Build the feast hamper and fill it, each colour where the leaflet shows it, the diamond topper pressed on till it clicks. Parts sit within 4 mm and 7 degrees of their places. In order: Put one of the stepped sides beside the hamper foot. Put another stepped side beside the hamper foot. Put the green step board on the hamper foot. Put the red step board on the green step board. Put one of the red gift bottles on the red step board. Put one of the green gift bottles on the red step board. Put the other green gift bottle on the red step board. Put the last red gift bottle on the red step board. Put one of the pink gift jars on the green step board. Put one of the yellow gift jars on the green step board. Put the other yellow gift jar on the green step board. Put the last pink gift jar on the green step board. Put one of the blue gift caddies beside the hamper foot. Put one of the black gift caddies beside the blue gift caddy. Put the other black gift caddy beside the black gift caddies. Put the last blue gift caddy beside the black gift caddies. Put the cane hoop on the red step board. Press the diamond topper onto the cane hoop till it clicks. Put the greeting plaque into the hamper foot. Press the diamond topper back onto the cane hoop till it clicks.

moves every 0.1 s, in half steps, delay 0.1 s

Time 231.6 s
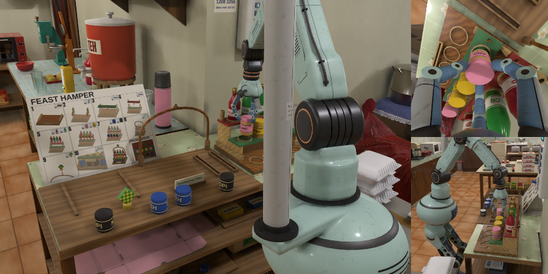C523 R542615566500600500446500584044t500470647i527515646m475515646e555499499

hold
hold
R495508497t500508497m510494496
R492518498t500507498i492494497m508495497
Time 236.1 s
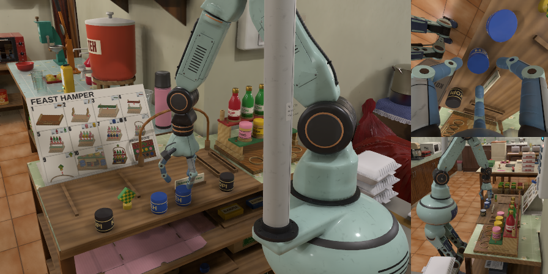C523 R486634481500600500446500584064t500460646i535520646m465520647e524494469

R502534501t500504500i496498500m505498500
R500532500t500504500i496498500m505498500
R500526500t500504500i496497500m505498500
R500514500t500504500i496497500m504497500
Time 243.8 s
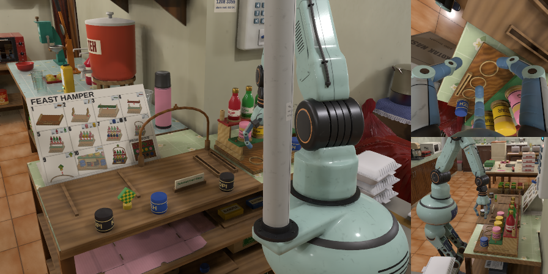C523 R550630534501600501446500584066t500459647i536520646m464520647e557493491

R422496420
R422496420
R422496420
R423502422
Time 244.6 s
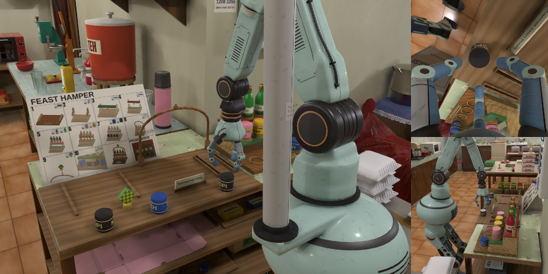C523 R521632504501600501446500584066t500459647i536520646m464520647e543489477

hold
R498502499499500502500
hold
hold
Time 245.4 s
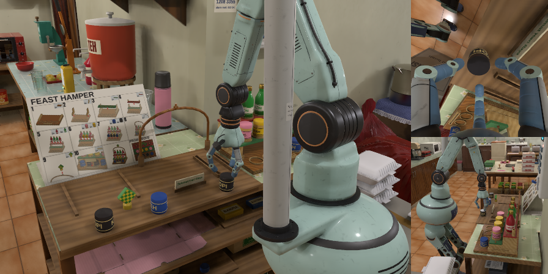C523 R521637503500600500446500584058t500463647i533519647m468518647e540492481

R501530498t500505500i495497500m505497500
R500524500t500505500m505497500
R500514500t500505500i495497500m505497500
R500506500t500505500i495497500m505497500
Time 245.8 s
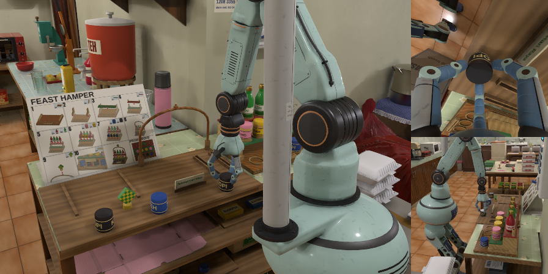C523 R521643503500600500446500584047t500469647i528516647m473515647e536496485

Rt500500499i498499500m501500500
Rt500503499i496498498m505497498
Rt500507498i491495497m510494496
Rt500510497i488493495m513493494
R500498500m512493495
R502486501
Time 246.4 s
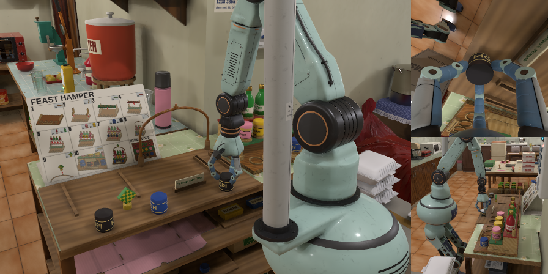C523 R521643503500600500446500584043t500470646i526515647m475514647e536496486

R507472508
R526466529
R546468550
R560476567
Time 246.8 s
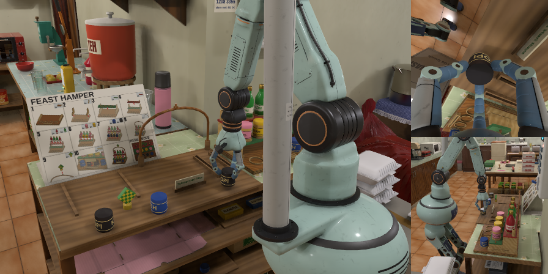C523 R523638506500600500446500584042t500470646i526515646m475514646e540493484

R566486574
R568492577
R570494578
R571494577
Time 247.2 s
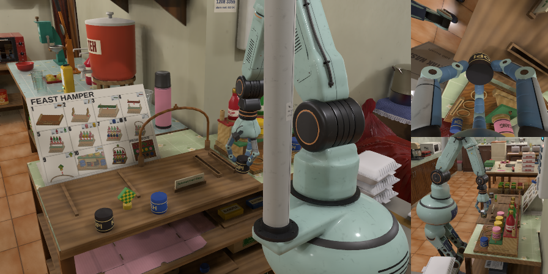C523 R537634521499600500446500584042t500470646i526515646m475514646e549492488

R573494578
R570494578
R570494578
R570494578
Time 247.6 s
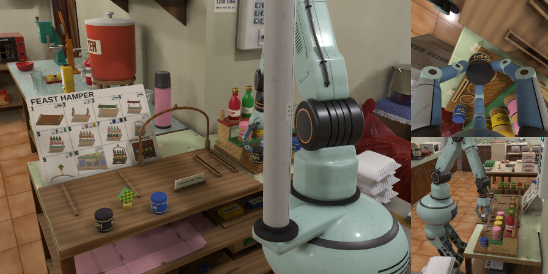C523 R552633538499600500446500584042t500470646i526515646m475514646e557495495

R569494576
R569494576
R567494575
R566502572
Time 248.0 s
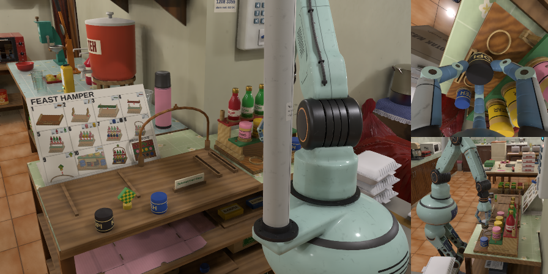C523 R568632554499600500446500584042t500470646i526515646m475514646e565500502

R559512564
R538522544501500498500
R518524523
R505516507
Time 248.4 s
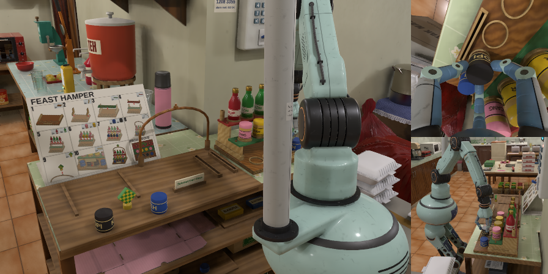C523 R580634568499600499446500584042t500470646i526515646m475514646e571507510

R502504501
hold
hold
R498510499t500508498i491493497m510494497
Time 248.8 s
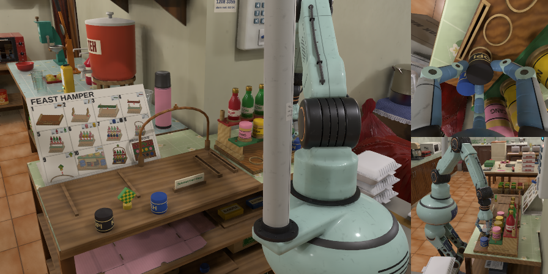C523 R581636569500600500446500584042t500470646i526515646m475514646e571509511

R496518500t500506498i492494497m508495497
R496520500i494495498m507496498
R500516500t500505498i494496498m506497498
R500514500i495497498m505497498
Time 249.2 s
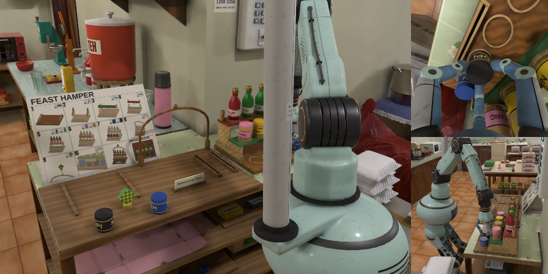C523 R580639569500600500446500584043t500470646i526514646m475514647e571510513

R500512500t500504499
Rm504497499
Ri496497499
hold
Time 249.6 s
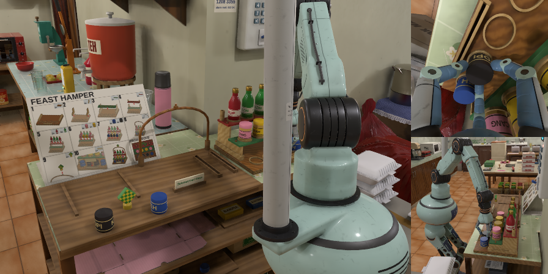C523 R580641569500600500446500584043t500470646i526515646m475514647e571512514

hold
Rt500502499i498498499m502499499
R500500500t500499500i499500500m500500499
Rt500498500i502501500m498501500
R500496500t500496500i504502500m496502500
R500484500t500490500i509505500m490506500
R498470499
R491454491i505503500m494504500
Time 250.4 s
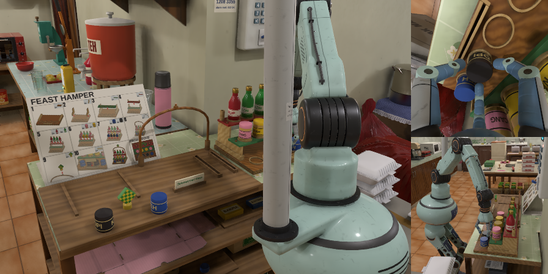C523 R580639569500600500446500584058t500462646i532518647m468518647e571511513

R480444483
R456452464
R433466446
R421482435i500501500
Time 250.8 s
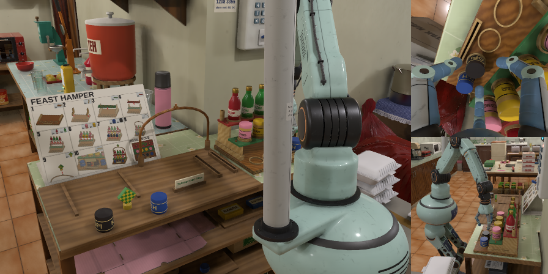C523 R573629563500600501446500584066t500459646i535520647m465520647e568503506

R418494431
R418500431
R418500431
R417500430
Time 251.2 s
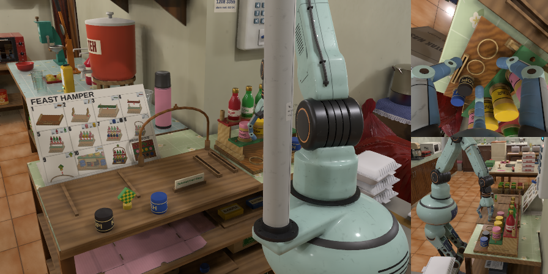C523 R556627548501600501446500584066t500459646i535521647m465520647e560496496

R417502430
R416502432
R419500434
R418500431
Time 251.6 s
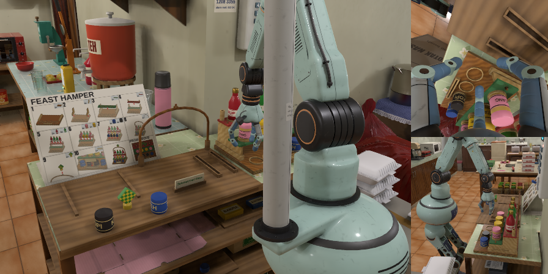C523 R537627533501600501446500584066t500459646i535521647m465520647e552492488

R417500430
R416500432
R417500430
R418500431
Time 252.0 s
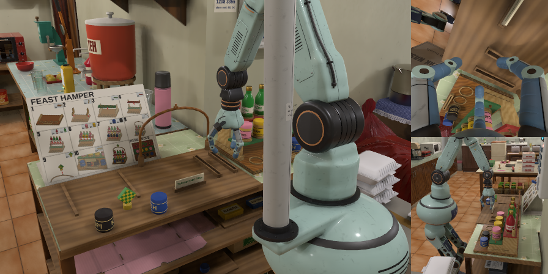C523 R519627519501600501446500584066t500459646i535521647m465520647e545490482

R417502430
R417502433
R416500432
R417500430
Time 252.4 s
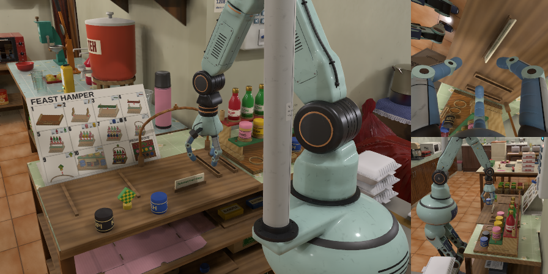C523 R501628504501600501446500584066t500459646i535521647m465520647e537490476

R417502430
R417502430
R416500432
R414500431
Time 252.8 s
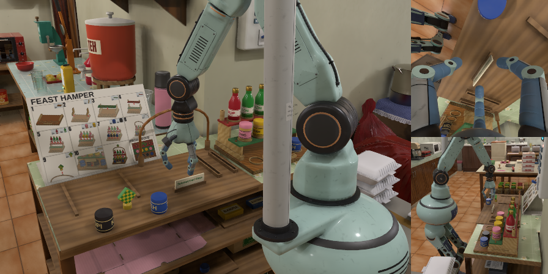C523 R483628489501600501446500584066t500459646i535521647m465520647e529492470

R416500432
R417502433
R417502433
R417500430
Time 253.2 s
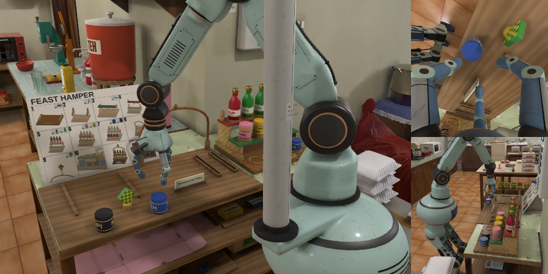C523 R465628474501600501446500584066t500459646i535521647m465520647e519496464

R417500430498500504500
R418502431
R420502432
R425508437
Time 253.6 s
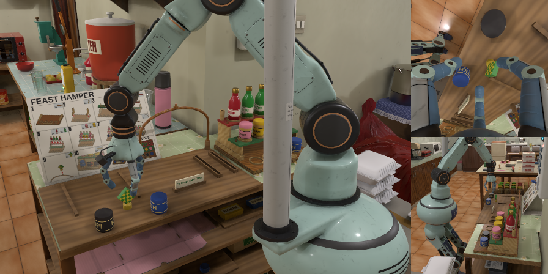C523 R447628459500600501446500584066t500459646i535521647m465520647e509502457

R430518444
R450526461
R476526481
R493518492
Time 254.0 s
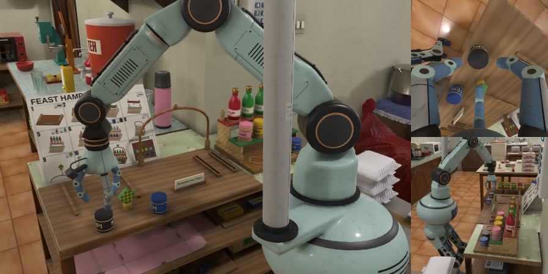C523 R434632449500600501446500584066t500459646i535521647m465520647e500511451

hold
hold
hold
R502510501t500505500i496497500m504497500
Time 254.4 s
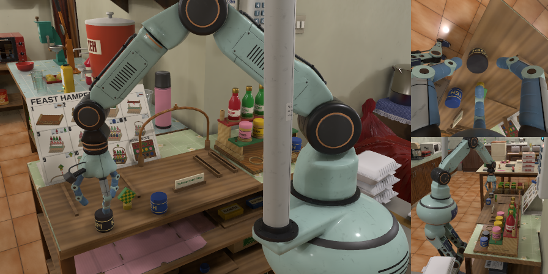C523 R434633448500600500446500584066t500459646i535521647m465520647e498512451

R505522498
R505532498t500505500i496497500m504497500
R503534499t500505500i496498500m505498500
R502532501t500505500i496498500m505498500
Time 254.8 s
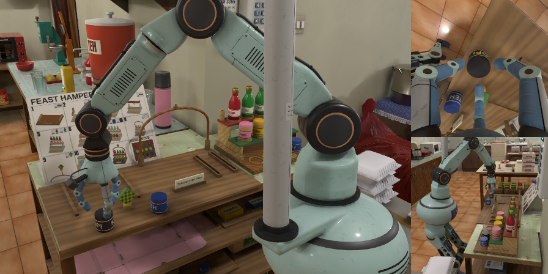C523 R434639448500600500446500584056t500464646i532518647m468518647e497514451

R500524500t500505500i496498500m505498500
R500514500t500505500i496498500m504497500
Rt500505500i496498500m504497500
Rt500499500i496498500m500499500
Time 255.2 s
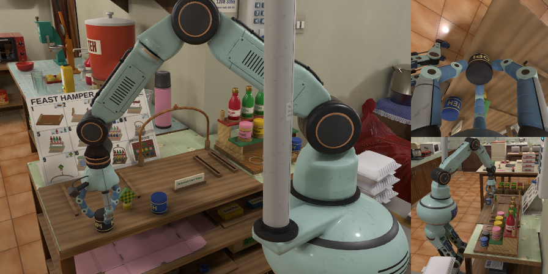C523 R435643448500600500446500584046t500469647i527516647m473516647e495517451

Rt500501500i499500500m501499500
Rt500505498i496497498m506497498
Rt500509498i492495497m510494497
R500496500t500510497i489493496m513493495
R502482501i489494496
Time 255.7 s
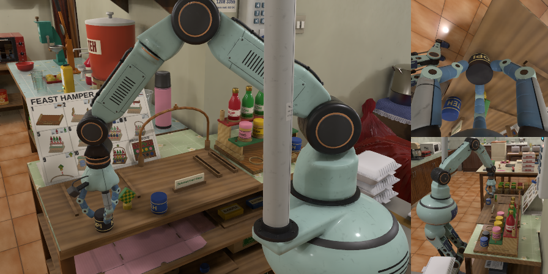C523 R435643448500600500446500584043t500470647i526515646m475515647e494517451

R505464503m511492495
R520444517
R537432533
R558442550498500499500
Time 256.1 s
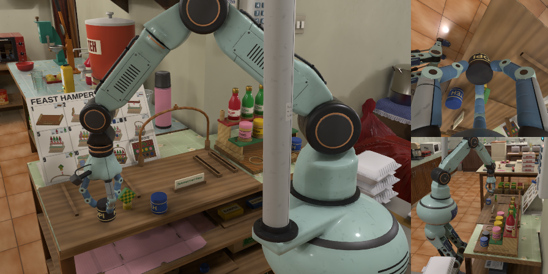C523 R437634451499600500446499584042t500471647i525514646m475515646e499512452

R573462564
R579480570
R583492571501500498500
R584498572
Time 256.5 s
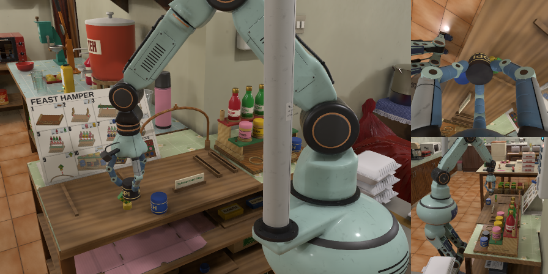C523 R453626464499600499446500584042t500471647i525514646m475515646e511500458

R584500572
R583500571
R584500572
R583498574
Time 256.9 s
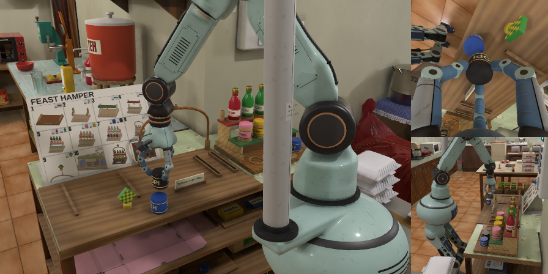C523 R472626480499600499446500584042t500471647i525514646m475515646e521495465

R582498573
R583500571
R583500571
R583500574
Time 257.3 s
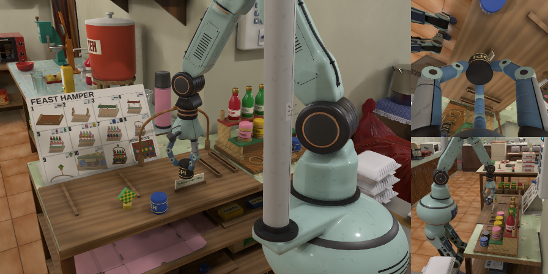C523 R490626495499600499446500584042t500471647i525514646m475515646e531491471

R584500572
R583498571
R583498574
R583500574
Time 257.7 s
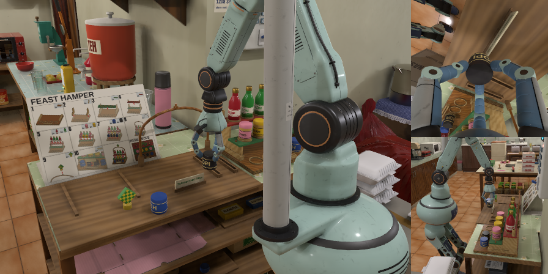C523 R509626511499600499446500584042t500471647i525514646m475515646e540490476

R585500575
R583500574
R583500574
R582500573502500496500
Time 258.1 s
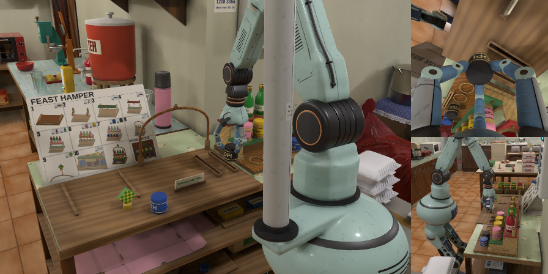C523 R527626526499600499446500584042t500471647i525514646m475515646e547490483

R582500573
R585500575m510492496
R585500575
R583502574
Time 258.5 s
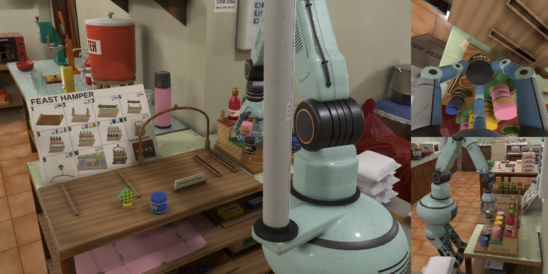C523 R546626542500600499446500584042t500470647i525514646m475515646e554493490

R582506573
R575522565
R564540555
R538544535
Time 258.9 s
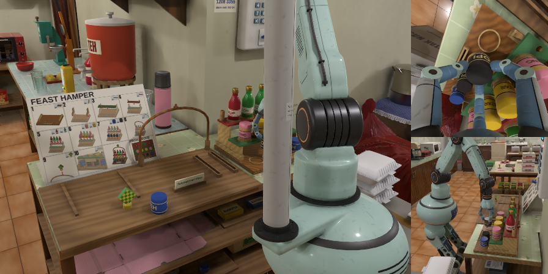C523 R563629556500600499446500584042t500470647i525515646m475514646e561498500

R516538517
R503522504
hold
hold
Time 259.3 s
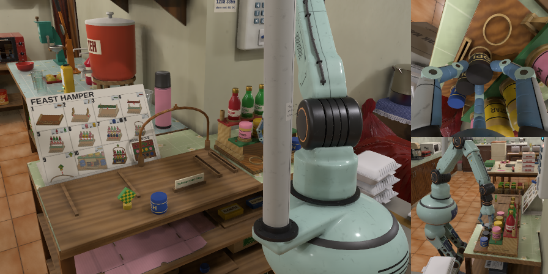C523 R566636560500600499446500584042t500470647i525515646m475514646e564504507

hold
R498510499i492494497m509493497
R496518498t500507497i493495497m507494497
R496520498t500506498i494496498m506494498
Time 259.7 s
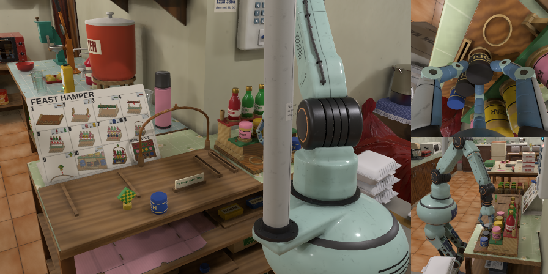C523 R566637559500600500446500584043t500470647i525514646m474515647e564505507

R498518499i495497498m505495498
R500514500t500505499i496497499
R500510500i497497499m505496498
R500506500
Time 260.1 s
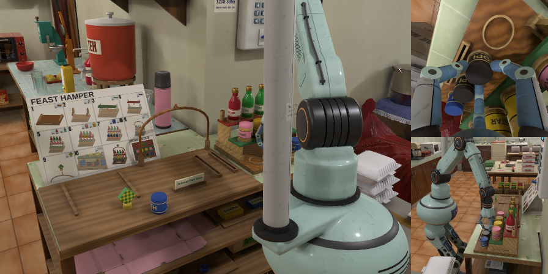C523 R566641559500600500446500584043t500470647i525514646m474514647e563507509

Ri497498499m504497499
hold
Rt500505499
Rt500503499i498498499m503497499
Rt500501500i499499500m501499500
R500500500t500499500i501500500m499500500
Rt500497500i503502500m497502500
R500498500t500495500i505503500m496503500
R500486500t500489500i509505500m491506500
R498468499t500492500m493504500
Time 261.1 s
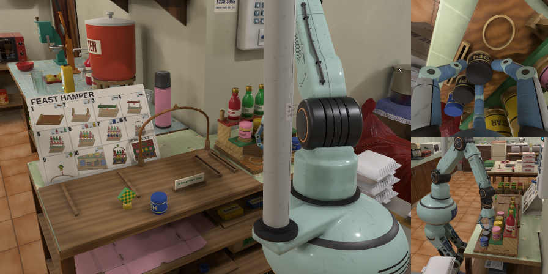C523 R566641559500600500446500584050t500467647i528516646m471516647e563507509

R494448495
R485436486
R462438465
R441448445
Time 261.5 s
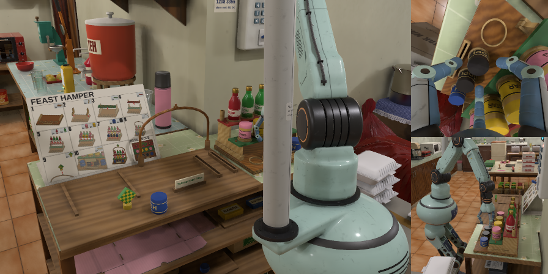C523 R564631558500600500446500584066t500459647i535520647m464520647e563501503

R427468431
R422486429
R420498428
R421502426
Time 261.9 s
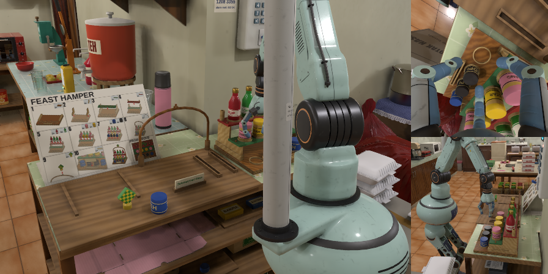C523 R549623544501600500446500584066t500459647i536520647m464520647e557492490

R419504425
R419506425
R418506427
R419504425
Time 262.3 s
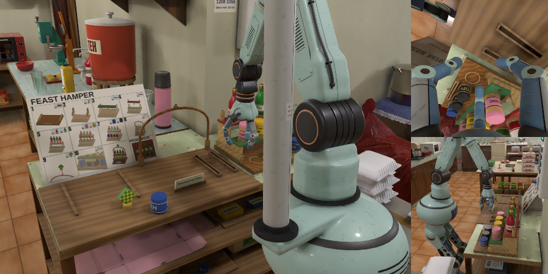C523 R532624528501600500446500584066t500459647i536520647m464520647e550489483

R419504425
R421504426
R417506424
R419506425
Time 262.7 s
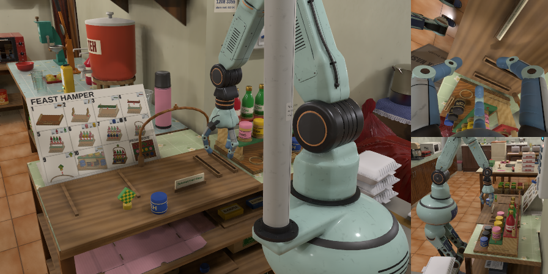C523 R515625512501600500446500584066t500459647i536520647m464520647e543488476

R419506425498500504500
R418504427
R418504427
R417506424
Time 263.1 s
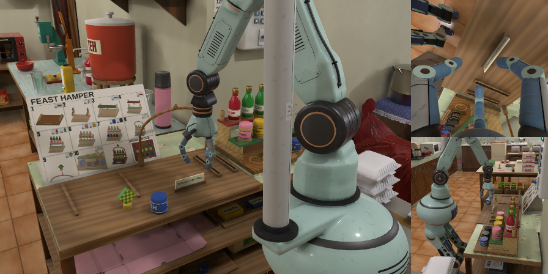C523 R497626496501600501446500584066t500459647i536520647m464520647e536489471

R417506424
R421506426
R424514430
R430522435
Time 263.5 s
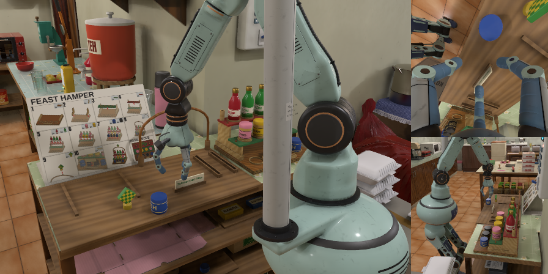C523 R480627480501600501446500584066t500459647i536520647m464520647e526492465

R450528457
R473528477
R490518493
R498506499
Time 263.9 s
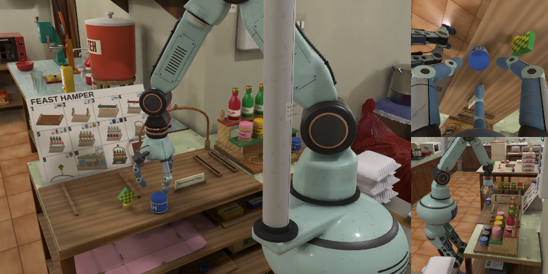C523 R469632470501600500446500584066t500459647i536520647m464520647e517497462

hold
hold
R502514501t500506500i496498500m505497500
R504526502
